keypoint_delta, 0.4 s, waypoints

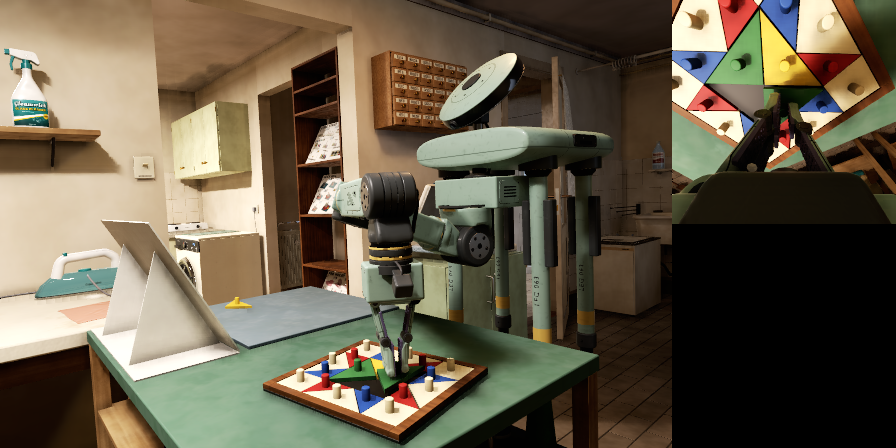R 77 248 657, 1 100 0, 100 -1 7, 9. Base. Camera 294, 0 6 100, 100 5 0

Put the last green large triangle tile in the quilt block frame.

R501511500508500501491501500 B500500500
